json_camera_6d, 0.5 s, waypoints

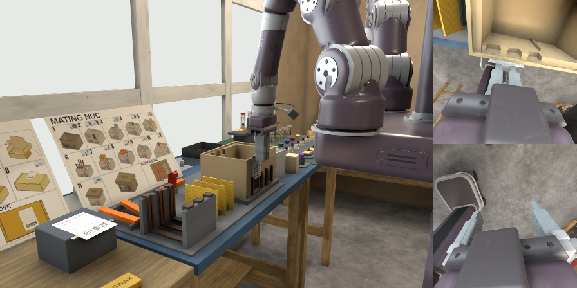R 581 -51 1309, 1 98 21, 60 -17 78, 94. L 136 36 985, 1 98 21, 53 -18 83, 13. Base. Camera 379, -1 -98 -21
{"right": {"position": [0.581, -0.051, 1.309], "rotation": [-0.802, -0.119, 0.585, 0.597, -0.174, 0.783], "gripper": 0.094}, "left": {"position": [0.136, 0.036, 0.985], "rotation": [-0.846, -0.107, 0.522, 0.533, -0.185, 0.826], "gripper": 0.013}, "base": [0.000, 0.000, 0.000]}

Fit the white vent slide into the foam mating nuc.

{"right": {"position": [0.582, -0.051, 1.309], "rotation": [-0.802, -0.120, 0.585, 0.597, -0.175, 0.783], "gripper": 0.094}, "left": {"position": [0.137, 0.056, 0.989], "rotation": [-0.846, -0.106, 0.522, 0.532, -0.182, 0.827], "gripper": 0.000}, "base": [0.000, 0.000, 0.000]}
